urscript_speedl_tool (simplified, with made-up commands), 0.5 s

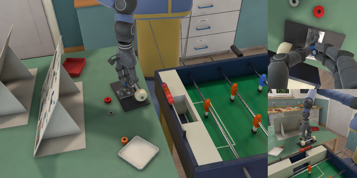R -71 741 947, -2 100 3, -52 -3 85, 8, tips 0 -14 175, 15 15 177, -15 17 178. Base. Camera 1576, -4 64 77, 100 6 0

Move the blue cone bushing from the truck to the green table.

speedl(in_tool([-0.001, 0.002, -0.045, 0.00, 0.00, 0.00]), a=5)
rq_move(255)
set_thumb([0.000, 0.003, -0.001])
set_index([0.000, 0.000, 0.000])
set_middle([0.000, -0.002, -0.001])
set_base([0.000, 0.000, 0.000])
